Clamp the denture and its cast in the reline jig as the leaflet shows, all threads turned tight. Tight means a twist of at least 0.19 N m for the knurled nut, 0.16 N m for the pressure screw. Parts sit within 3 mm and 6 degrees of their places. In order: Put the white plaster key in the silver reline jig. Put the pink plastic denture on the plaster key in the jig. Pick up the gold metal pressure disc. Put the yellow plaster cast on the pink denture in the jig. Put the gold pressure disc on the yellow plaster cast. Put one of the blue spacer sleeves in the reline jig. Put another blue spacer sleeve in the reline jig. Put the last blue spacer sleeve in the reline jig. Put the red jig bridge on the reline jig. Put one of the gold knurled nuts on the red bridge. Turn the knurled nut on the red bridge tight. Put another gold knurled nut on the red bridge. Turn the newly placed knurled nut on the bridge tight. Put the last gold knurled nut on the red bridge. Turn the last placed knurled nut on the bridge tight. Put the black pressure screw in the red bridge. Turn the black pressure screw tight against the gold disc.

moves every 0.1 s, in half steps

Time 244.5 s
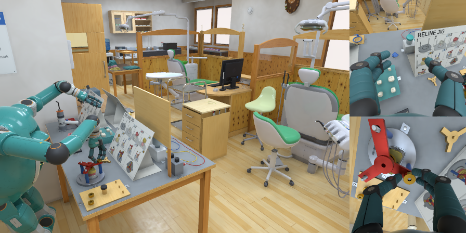C520 R389677557499600500544500590026t500478645i512519645m488526647e371627485 L373622647580557516523495403073t500546645i512455647m488456647e287604700

Rt500497501i500511502m500498500
Ri500503501m500497500
R500500500i500499500
R504500499t500499500i500497500
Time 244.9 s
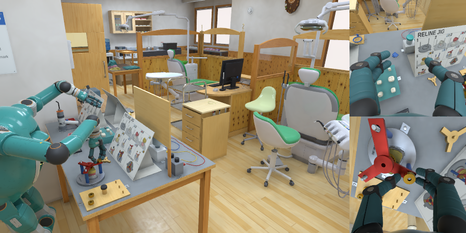C520 R389677557499600500544500590030t500477646i512524646m488523647e371627485 L373622647580557516523495403073t500546645i512455647m488456647e287604700

R508500499
R506498499
R504498499
hold
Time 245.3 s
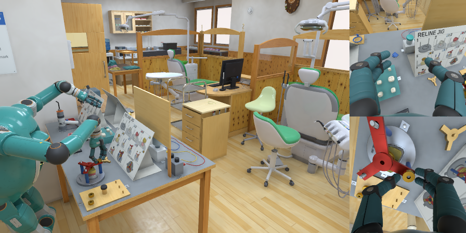C520 R391676556499600500544500590029t500476646i512523646m488523647e371627485 L373622647580557516523495403073t500546645i512455647m488456647e287604700

hold
Rt500504500i500497500m500496500
Rt500511500i500489500m500489500
Rt500506498i500496499m500495498
Rt500502500i500498500m500497500
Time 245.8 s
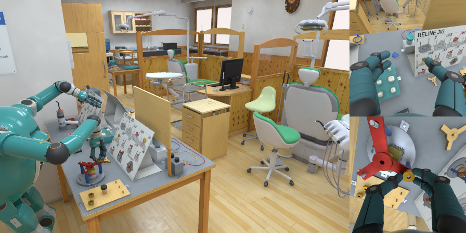C520 R391676556499600500544500590019t500481646i512518647m488518647e372627485 L373622647580557516524495403073t500546645i512455647m488456647e287604700

Rt500506498i500496499m500494498
Rt500516494i500488496m500487496
Rt500525488i500481492m500480492
Rt500525487i500481492m500479491
Rt500524488
R500498500500504500500
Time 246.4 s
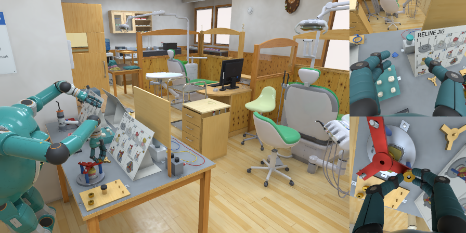C520 R391677556499600500545500590015t500484645i512516646m488516646e371627485 L373622647580557516523495403073t500546645i512455647m488456647e287604700

R500498500500508500500m500481492
R500498500500514500500
R500498500500520500500
R500498500500522500500
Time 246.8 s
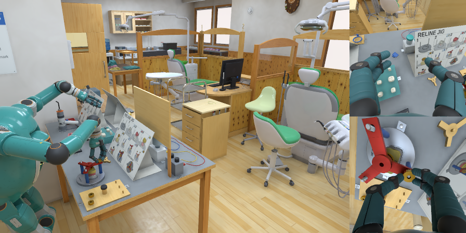C520 R390677556499600500553500584015t500484645i512516646m488516646e371627485 L373622647580557516523495403073t500546645i512455647m488456647e287604700

R500498500500522500500
R500498500500522500500
R500498500500522500500
R502500500500518500500
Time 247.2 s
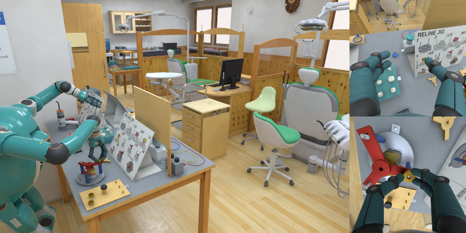C520 R390676556499600500566500575014t500484645i512515646m488516646e372627485 L373622647580557516524495403073t500546645i512455647m488456647e287604700

R502500500500514500500
R502498500500510500500
R500500500500498500500
hold
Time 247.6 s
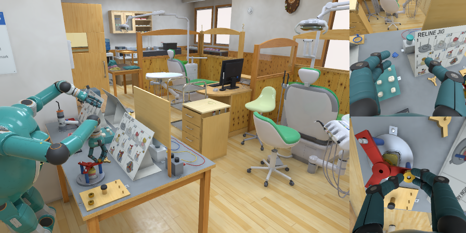C520 R390676556499600500569500572014t500484645i512515646m488516646e372627485 L373622647580557516524495403073t500546645i512455647m488456647e287604700

R502500500500498500500
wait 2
Rt500516493i500489496m500487495
Rt500504499i500497499m500497499
Rt500499500i500501500m500501500
Rt500498500i500502500m500502500
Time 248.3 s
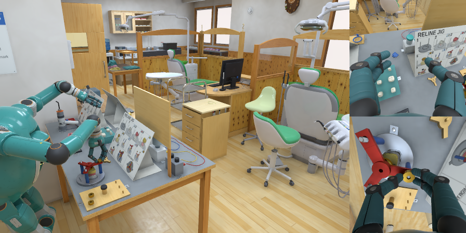C520 R390676557499600500568500573018t500482645i512516646m488518647e372627485 L373622647580557516523495403073t500546645i512455647m488456647e287604700

Rt500497500i500504500m500503500
Rt500495500i500506500m500505500
Rt500491500i500509500m500508500
Rt500493500i500509500m500506500
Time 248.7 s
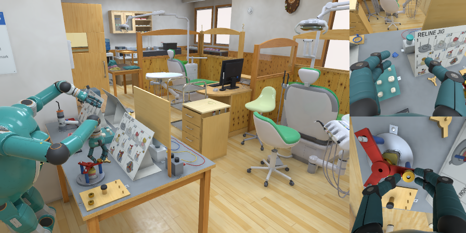C520 R390676556499600500569500573031t500475645i512523646m488524647e372627485 L373622647580557516523495403073t500546645i512455647m488456647e287604700

Rt500496500i500505500
hold
R498494500
R498474498
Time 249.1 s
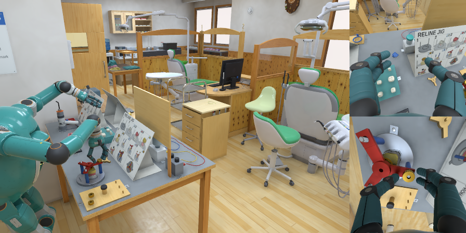C520 R390676556499600500569500573036t500473645i512526646m488526647e372627485 L373622647580557516523495403073t500546645i512455647m488456647e287604700

R500454490500492500500
R503442463500474500500
R505452436500454500500
R504490414498436500500
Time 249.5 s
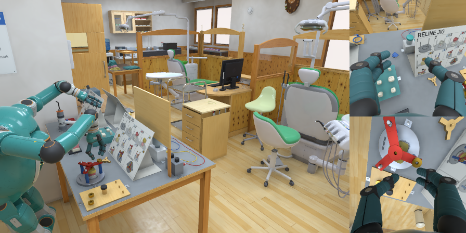C520 R391665547500600501548500587036t500473645i512526646m488526647e370622479 L373622647580557516523495403073t500546645i512455647m488456647e287604700

R506524401498426500500
R508538399498424500500
R508540399498424500500
R506542399498424500500
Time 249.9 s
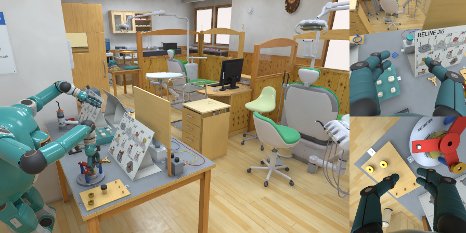C520 R392672527499600500501500600036t500473645i512526646m488526647e360622461 L373622647580557516523495403073t500546645i512455647m488456647e287604700

R505538404498428500500
R505534416498436500500
R504526434498450500500
R504518455500466498500
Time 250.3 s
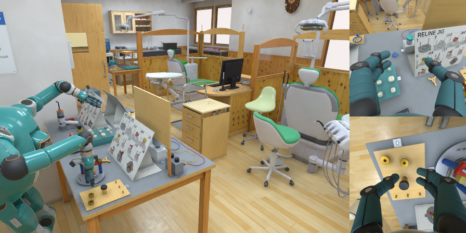C520 R393680508499600500453500589036t500473645i512526646m488526647e349621449 L373622647580557516523495403073t500546645i512455647m488456647e287604700

R503510473500478498500
R500506488
R500502498
hold
hold
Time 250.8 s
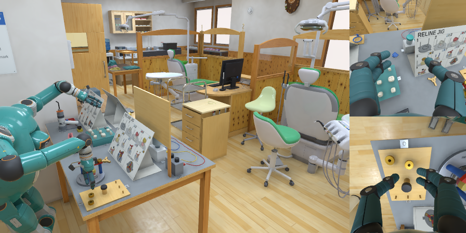C520 R394681506500600500448500585036t500473645i512526646m488526647e347620447 L373622647580557516524495403073t500546645i512455647m488456647e287604700

R496516499
R491536498500498502500
R492556499
R496562501
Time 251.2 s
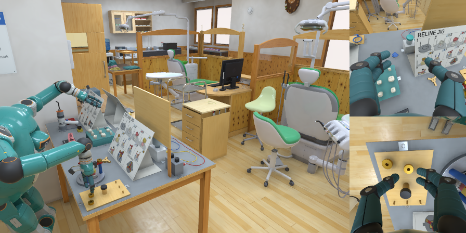C520 R392688505499600500447500585036t500473645i512526646m488526647e347623447 L373622647580557516523495403073t500546645i512455647m488456647e287604700

R498552500e500514500
R500534500
R500514500
hold
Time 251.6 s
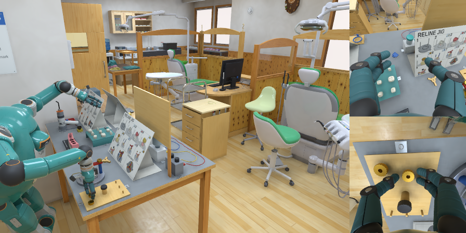C520 R392696505499600500447500585036t500473645i512526646m488526647e347625447 L373622647580557516523495403073t500546645i512455647m488456647e287604700

R500500500
hold
Rt500504500i500497500m500496500
R502500498t500512500i500489500m500488500
Rm500488500
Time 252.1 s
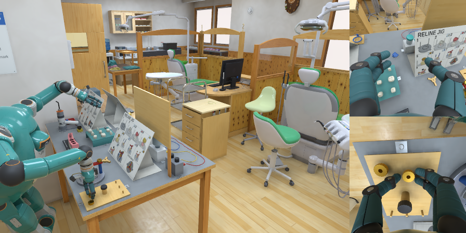C520 R392696505499600500447500585024t500479645i512521646m488520647e347625447 L373622647580557516523495403073t500546645i512455647m488456647e287604700

Rt500510500i500489500m500489500
Rt500501500i500500501m500499500
Rt500505498i500497499m500497498
Rt500510496i500494497m500493497
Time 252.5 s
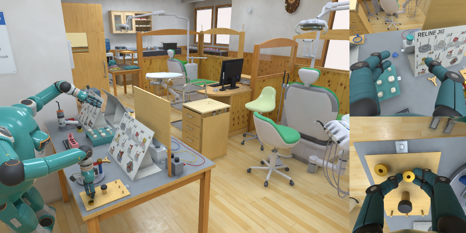C520 R392696505499600500447500585019t500482646i512519647m488517647e347625447 L373622647580557516523495403073t500546645i512455647m488456647e287604700

Rt500514494i500490496m500490496
hold
R500500500i500489496m500489496
R500498500
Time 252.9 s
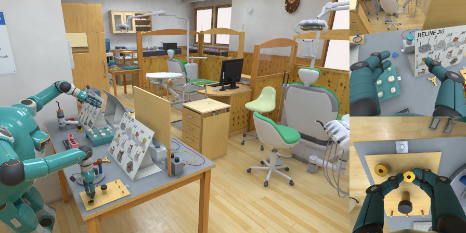C520 R392696505499600500447500585016t500483645i512518646m488516647e347625447 L373622647580557516523495403073t500546645i512455647m488456647e287604700

R500482500
R500460500
R497434507500492500500
R491416516500480500500
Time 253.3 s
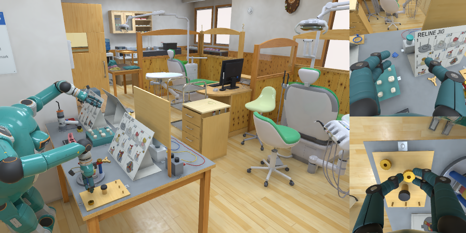C520 R392688506500600500445500584016t500483645i512518646m488516647e347622447 L373622647580557516523495403073t500546645i512455647m488456647e287604700

R480410534500460500500
R469414552498438500500
R461432566498422500500
R458452571498414500500
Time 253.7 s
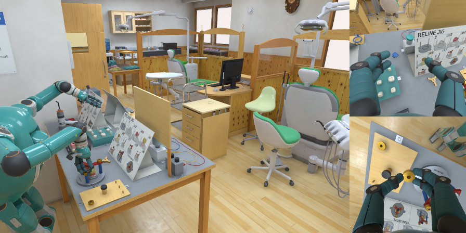C520 R385669518500600500411500546016t500483645i512518646m488516647e350618451 L373622647580557516524495403073t500546645i512455647m488456647e287604700

R458470573500412500500
R459478575500412502500
R457482575498412502500e544506553
R457484573498410500500
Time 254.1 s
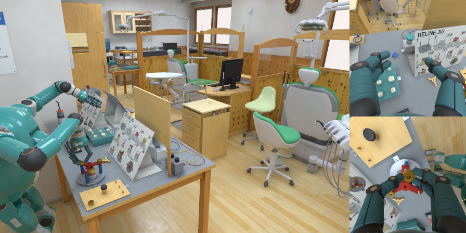C520 R375664534500600500402500481016t500483645i512518646m488516647e359619461 L373622647580557516524495403073t500546645i512455647m488456647e287604700

R457484573500410500500
R457484575500412500500e538488564
R459484575500412500500e535480569
R460490570500414500500e531480570
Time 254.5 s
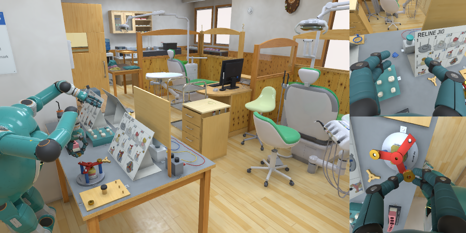C520 R366661550500600500435500424016t500483645i512518646m488516647e368618475 L373622647580557516524495403073t500546645i512455647m488456647e287604700

R466512557500430500500e522490555
R475534539500452500500e515506538 L500500500
R488534521500474502500
R497528505
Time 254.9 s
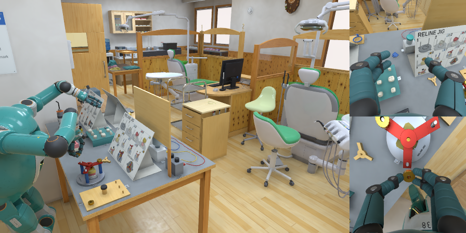C520 R362667557499600500462499408016t500483645i512518646m488516647e372618484 L373622647580557516524495403073t500546645i512455647m488456647e287604700

R500514500
R500508500502500500500
hold
hold
hold
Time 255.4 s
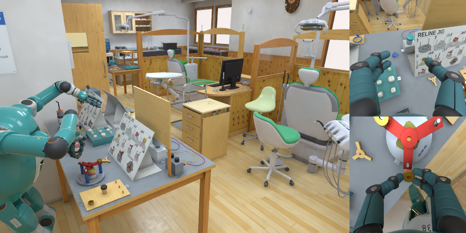C520 R362668557499600501462500407016t500483645i512518646m488516647e372620484 L373622647580557516523495403073t500546645i512455647m488456647e287604700

R512508498500500498500
R519516494
R515518495498500498500
R508516499
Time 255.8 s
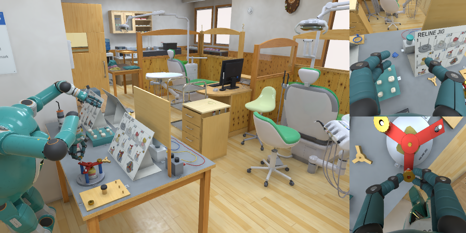C520 R365671557500600500462500407016t500483645i512518646m488516647e371621483 L373622647580557516523495403073t500546645i512455647m488456647e287604700

R502510502
R500504500
hold
hold
R500500500
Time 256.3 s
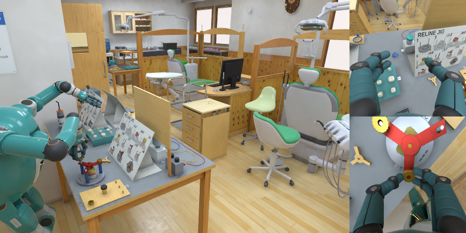C520 R365673557501600499462500407016t500483645i512518646m488516647e371622483 L373622647580557516523495403073t500546645i512455647m488456647e287604700

R500504500
R498508500
R498512500
R500512502
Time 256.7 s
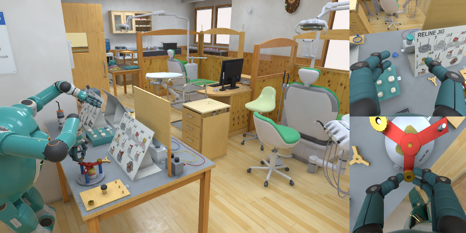C520 R365675557501600499462500407016t500483645i512518646m488516647e371623483 L373622647580557516523495403073t500546645i512455647m488456647e287604700

R500512502
R500510500
hold
R500500500
hold
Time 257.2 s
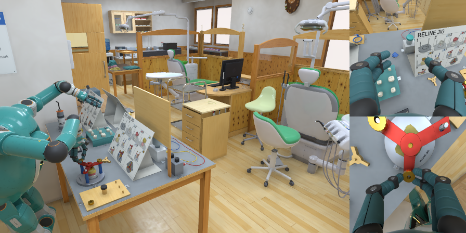C520 R365675557501600499462500407016t500483645i512518646m488516646e371624483 L373622647580557516523495403073t500546645i512455647m488456647e287604700

hold
hold
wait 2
R500500500500520500500i500489496m500491497
R500500500502544500500
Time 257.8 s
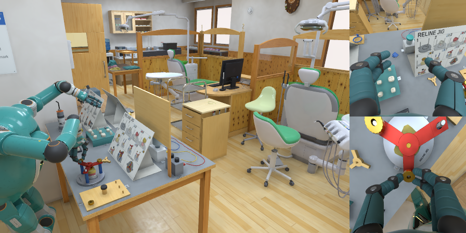C520 R365675557501600499457500410016t500483645i512518646m488516646e371624483 L373622647580557516523495403073t500546645i512455647m488456647e287604700

R500500500502572500500
R500500500502596502500
R500500500502606502500
R500500500502608500500
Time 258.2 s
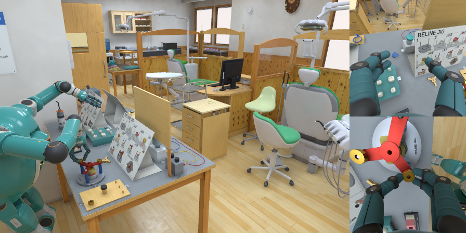C520 R365675556500600499407500463016t500483645i512518646m488516646e371624483 L373622647580557516523495403073t500546645i512455647m488456647e287604700

R500500498502610500500
R500500498502610500500e499494496
R498500498502610502500
R498500498502610502500
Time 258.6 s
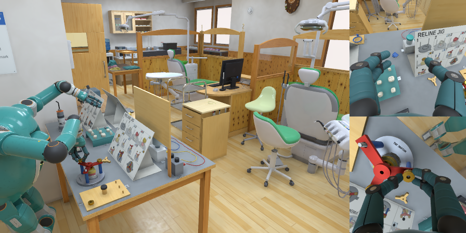C520 R365676556500600500410500543016t500482645i512517646m488515646e371624482 L373622647580557516523495403073t500546645i512455647m488456647e287604700

R498500498502610500500
R498500498502610500500
R496500499502610502500e500494498
R496500501502610502500
